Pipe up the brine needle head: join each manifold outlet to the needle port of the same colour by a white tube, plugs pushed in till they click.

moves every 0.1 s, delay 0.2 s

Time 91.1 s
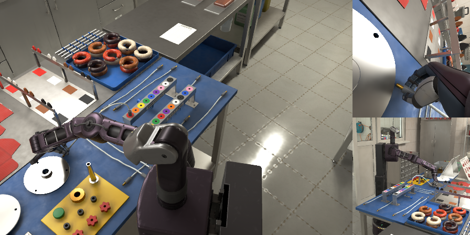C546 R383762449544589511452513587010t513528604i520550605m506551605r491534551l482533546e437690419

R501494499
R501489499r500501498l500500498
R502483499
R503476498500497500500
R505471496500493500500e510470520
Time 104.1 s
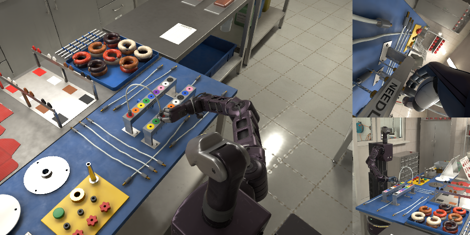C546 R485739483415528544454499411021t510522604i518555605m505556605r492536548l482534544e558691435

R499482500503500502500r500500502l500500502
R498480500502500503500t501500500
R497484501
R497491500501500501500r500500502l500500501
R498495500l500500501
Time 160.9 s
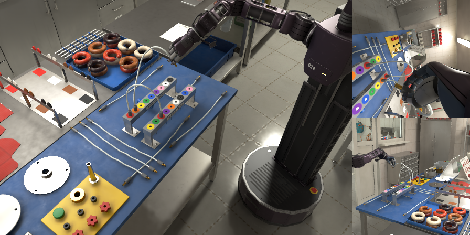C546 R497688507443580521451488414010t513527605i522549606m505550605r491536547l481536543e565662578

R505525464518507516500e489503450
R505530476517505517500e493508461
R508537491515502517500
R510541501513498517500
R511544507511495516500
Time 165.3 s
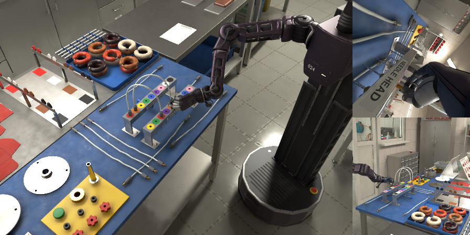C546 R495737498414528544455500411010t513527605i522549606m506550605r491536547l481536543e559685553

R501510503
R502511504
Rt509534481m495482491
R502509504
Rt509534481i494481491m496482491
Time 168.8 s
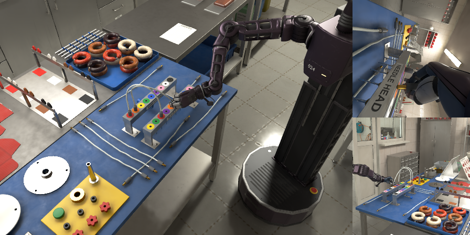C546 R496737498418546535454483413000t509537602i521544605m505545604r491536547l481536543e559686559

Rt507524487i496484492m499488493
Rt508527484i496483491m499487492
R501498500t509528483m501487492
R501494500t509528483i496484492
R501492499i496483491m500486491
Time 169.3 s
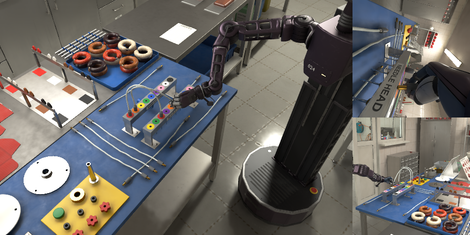C546 R496738498418546535454484413000t508538602i519542605m503543604r491536547l481536543e560686559

R501491499t508528482
hold
R502496500
hold
hold
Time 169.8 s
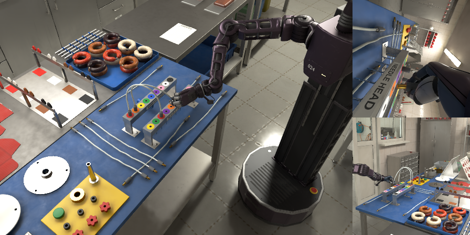C546 R496735498418546535454483413000t509538602i520542605m505543604r491536547l481536543e559685560

hold
R503500500501499499500t507526485i496485492m499487492
R506500500t506521489i496487494m499490494
R512500500501498497500t506518491i497489495m499491495e500495504
R517501500501497495500t506515493i497491496m501493496e500491506
R522501500502495494500t505513495i496492497m502494497e501493510
R524502501503494493500t505512495e502495513
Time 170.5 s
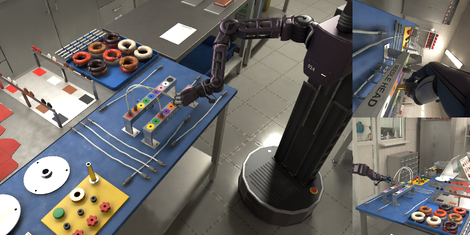C546 R499735498419548534455486412000t509538602i521542605m502543604r491536547l481536543e560684561

R524505502503494493500t504512495m500495497e502496512
R522508503503495493500t504512495
R519513504503495493500t504511496i497491497
R516517505502496492500i497492497
R514522507502496492500
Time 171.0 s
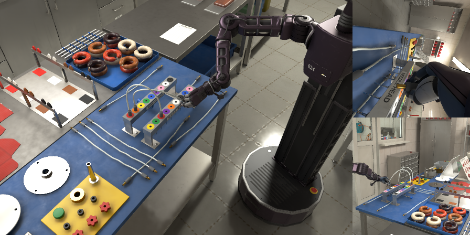C546 R509738499422555529462494408000t511537602i521544605m506544604r491536547l481536543e560681565

R512525508502496492500m499495498
R512526508502495493500
R512526507502496493500t504511496m499496498
R511525507502496493500
R510524507502497494500e501504501
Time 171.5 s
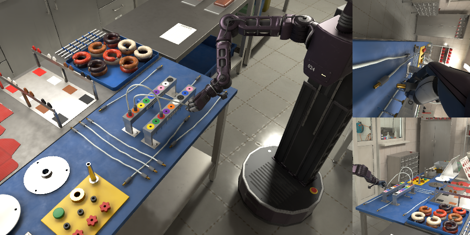C546 R515750502427564525469502405000t511536603i520544605m505543604r491536547l481536543e561683569

R508521506502497495500
R508518503
R506515501
R504512501500500499500
R503508500
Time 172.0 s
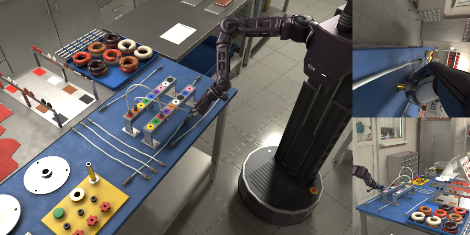C546 R519761505432569524474507404000t511536603i520544605m505543604r491536547l481536543e562686570

R502505500
hold
hold
hold
Rt503508497i498494498m500497498
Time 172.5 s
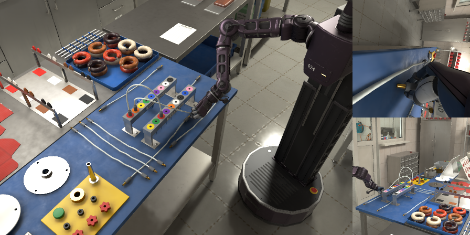C546 R520764505432570524474507404000t511536603i520544605m505543604r491536547l481536543e562689569

Rt501503499i499498499m500499499
Rt500499500i500501500m500501500
Rt500497500i500503500m500503500
Rt500495500i500505500m500505500
Rt501482501i500518500m500516501r500500501l501498502
Rt502481501i500519500m500519501r500498505l501497503
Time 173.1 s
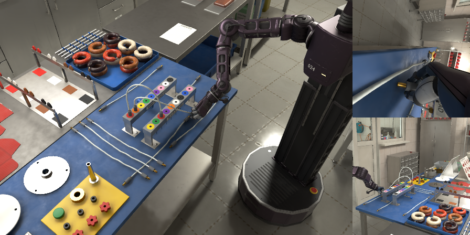C546 R520764505432570524474507404000t510534603i520546606m505545604r491536547l481536543e562689569

Rr500499504l500499503
Rt501493500l500499502
Rm501502500r501499503
Rt500498500m501501500l500500501
Rr500499503l501500501
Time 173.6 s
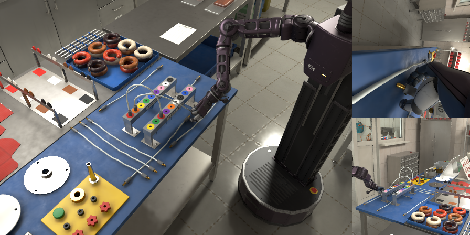C546 R520764505432570524474507404038t512514604i520565606m505565605r491535551l482533546e562689569

hold
Rl500500501
R502499500r500500501l500500501
R504497500l500500501
R506494500l500500501
R510488499l500500502
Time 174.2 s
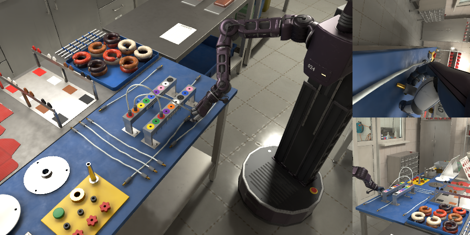C546 R520764505432570524474507404040t512513604i520566606m506566605r492533555l482533548e562689569

R514483498
R516480496
R515480496
R508478496500499497500
R499476497499498492500
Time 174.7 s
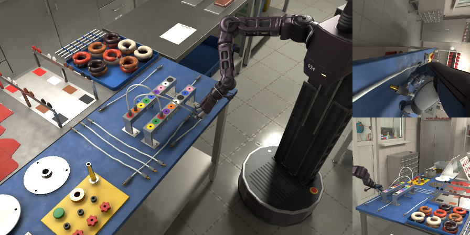C546 R525757504432570524474507404040t512513604i520566606m506566605r492533555l482533550e562686571

R488473498499496486500e500471508
R479472499499495482500
R474472500499495480500e500466499
R474473499498496480500e499474495
R480478499498497484500e499485495
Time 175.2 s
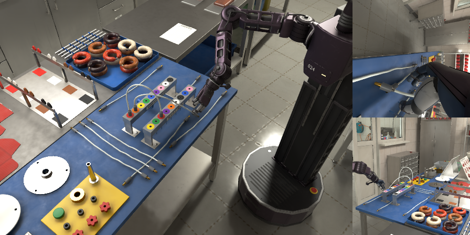C546 R521746503445581520481511403040t512513604i520566606m506566605r492533555l482533550e562676574

R487483498499498489500
R495491499
R499496499
R502500500500500499500
R502500500
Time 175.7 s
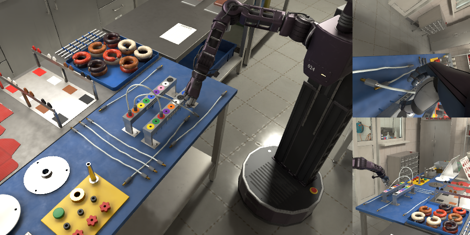C546 R514738503461591517487512402040t512513604i520566606m506566605r492533555l482533550e562668572

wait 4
R502500500
hold
hold
R501500499
hold
hold
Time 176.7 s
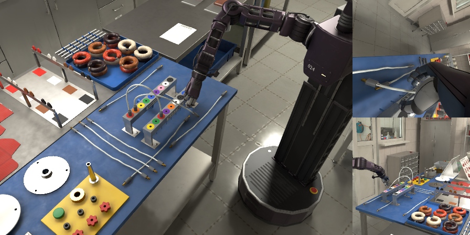C546 R514739503462591516487512402040t512513604i520566606m506566605r492533555l482533550e562668572

R508506500500497503500e502506507
R516514501500493506500e503514512
R525525503501489509500e504521516
R530531503500486511500
R527535503500488510500
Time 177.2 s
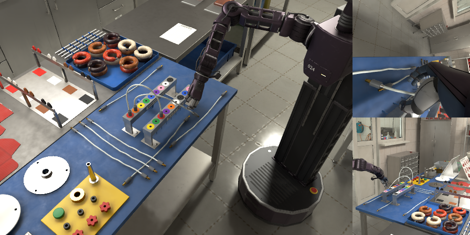C546 R517742503457589514492512401040t512513604i520566606m506566605r492533555l482533550e562670573

R518535503500491507500
R506530503500495504500
R498523502
R494515501
R495510500
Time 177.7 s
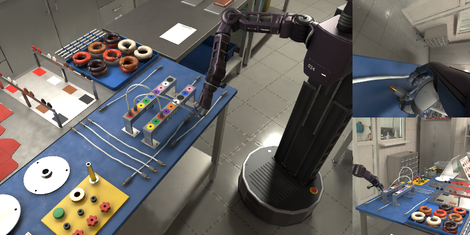C546 R525758505445583507505512401040t512513604i520566606m506566605r492533555l482533550e564681578

R497505500
hold
hold
Rt500505500i500494499m500495500
hold
Ri500495500m500495500
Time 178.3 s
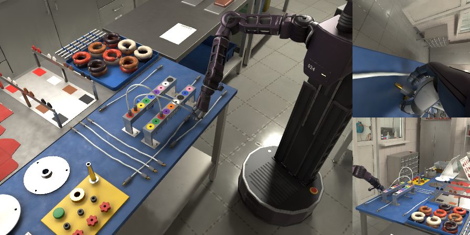C546 R523761505445583507505512401040t512513604i520566606m506566605r492533555l482533550e564684576

Rt500504500i500496500m500495500
Ri500496500m500495500
Rt500503500i500496500m500495500
Rt500503500i500496500m500495500
Rt500503500i500496500m500495500
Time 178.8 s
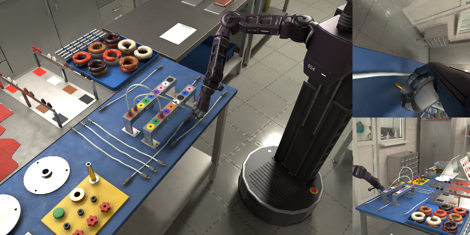C546 R523761505445583507505512401026t512519604i520558605m506558605r492533555l482533550e564684576

Rt500504500i500496500m500495500
Rt500504500i500496500m500495500
Rt500504500i500496500m500495500
Rt500499500i500496500m500499500
Ri500495500
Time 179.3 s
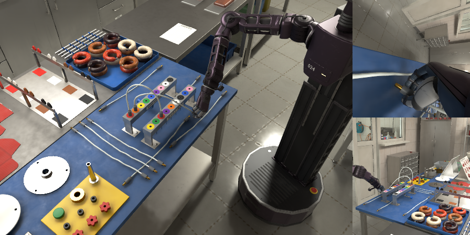C546 R523761505445583507505512401015t513524604i520552605m506550605r492533555l482533550e564684576

Rt500505499i499499500m499497499
Rt502516496i498496498m499492497r500501498l501500498
Rt503525491i498492496m499489494r500500497
Rt503526490i498489495m499487493
Rr500500498l500500498
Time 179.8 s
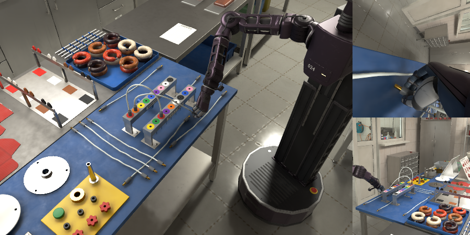C546 R523761505445583507505512401012t512524604i520549605m505548606r492534555l482533550e564684576

Rr500500498
Rr500500498l500500498
Rr500500498l501501498
hold
R501498500t502525490r500500498l500500498
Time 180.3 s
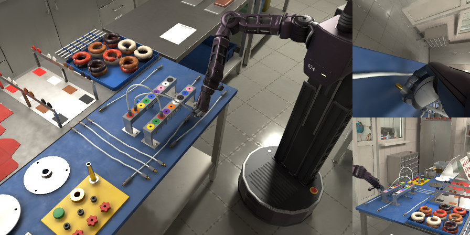C546 R523761505445583507505512401010t513526604i519549605m503547605r492533551l482533546e564684576

R502495499
R502489499
R503482498t501524490r500501499l500501499
R503475498
R505469497
R505464497e501479506
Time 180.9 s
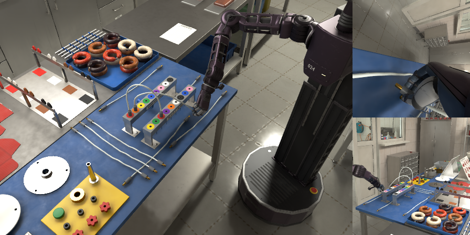C546 R523758505445583507505512401010t512526604i519549605m503547605r492534549l482534544e564682577

R505461497r499501499l500501499
R504461497499500500500
R503463498498500501500
R498466500496499503500
R491468502493498507500t501524490r500501499
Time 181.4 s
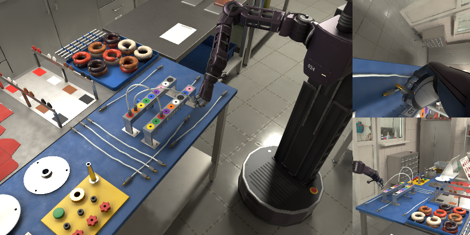C546 R525741504445583507505511401010t512526604i519549605m503548605r491535547l482535543e565673581

R482472503490498512500
R474477502488500518500
R471482498490505522500
R471486493494511524500
R476488487499518524500
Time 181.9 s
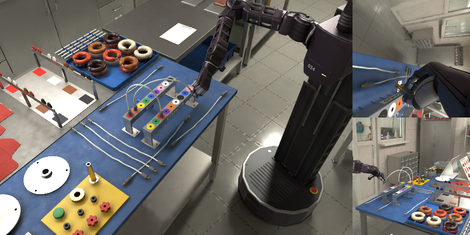C546 R519727504434575496507500400010t512526604i519549605m503548605r491536547l482535543e568672587

R481490481503523525500
R487492478506526523500t500524490i498489495m502487493e480515451
R490496479507526520500
R491501483508523516500
R492508488507517512500i499491497m497488495
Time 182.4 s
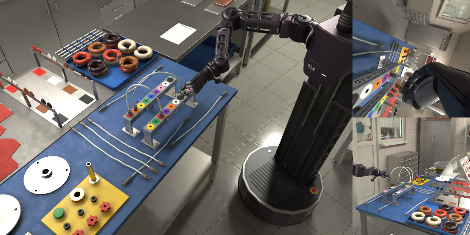C546 R507721499412544517479497402010t512526604i519548605m504548605r491536547l482535543e564681577

R494512492506512508500t504525491i499493498
R496515497503507505500t506524491m496487494
R498513499t507524491m496485492
R500511500
R500506500
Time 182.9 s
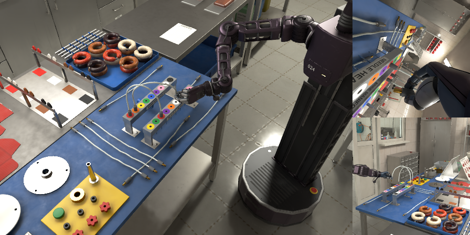C546 R502724495414525544454499411009t507526604i519546604m508550606r491536547l482535543e560687558

Rt507524490
hold
R502499500
Rt505524491i499490496m498485492
hold
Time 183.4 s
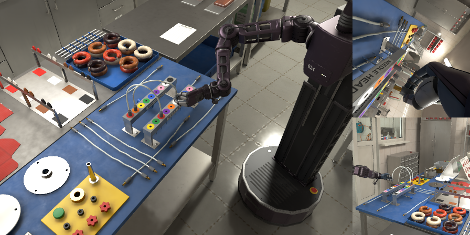C546 R502727495414524545454499411010t511526604i519548605m506549606r491536547l482535543e560689557

R501499500
R497502501
R493505504
R488509506499500499500
R486511507498500499500
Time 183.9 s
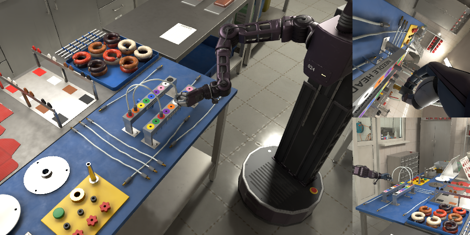C546 R501727495414524545454499411010t513526604i520548605m509549606r491536547l482535543e560689557

R489513505
R495514503
R500512500e500502496
R501509500e500502497
R501505499i498491496m496485491
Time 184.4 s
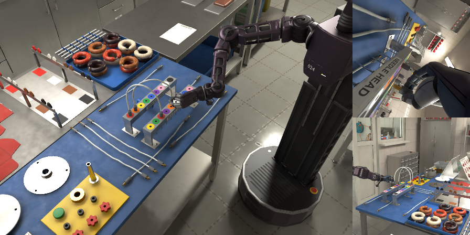C546 R496733498414526544454498411010t513526604i520548605m508548606r491536547l482535543e560692557

R501504500
hold
Rt504525489m502488494
Rm504490495
hold
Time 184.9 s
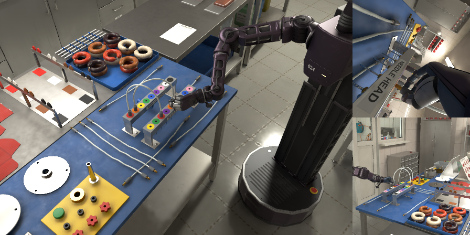C546 R496736498414526544454498411009t513525605i520548605m501546604r491536547l482535543e560692556

hold
Rt502524490m499487493
hold
R501499500
R501496500
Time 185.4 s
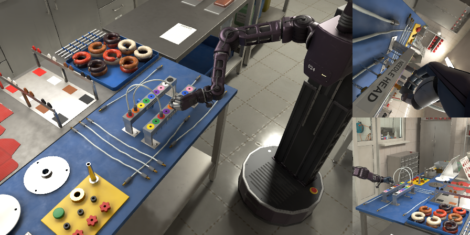C546 R496736498414526544454498411010t514525604i521548605m507547605r491536547l482535543e560692556

R501494500
R501492500
hold
hold
hold
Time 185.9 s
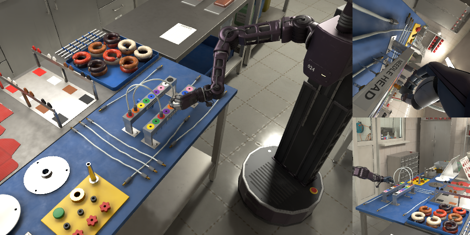C546 R496734498414526544454498411010t515525604i521548605m508547605r491536547l482535543e560692557

R501500499501500496500
R501500499502500492500
R501501499502500491500t500525490
R501503499502500493500
R501504499
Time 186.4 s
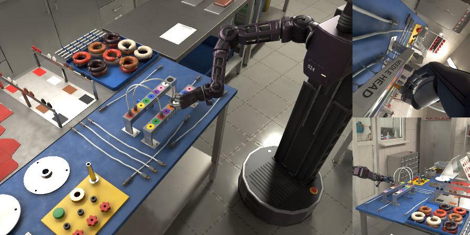C546 R496734498415529544454502411010t515525604i521548605m508547605r491536547l482535543e560690557

R501504499501500498500
hold
hold
Ri498492497
hold
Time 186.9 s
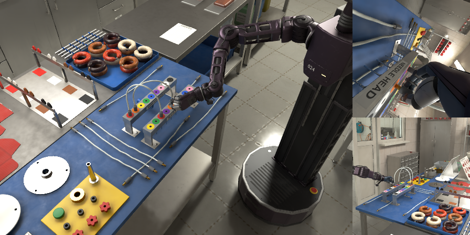C546 R496736497418534545454507411010t514525604i521548605m508547605r491536547l482535543e560690557

hold
R501501500t502534483i497488494m496483490
R501504500t502535481i496486494m496482489
R501506501t503536481
R501507501
R501509501
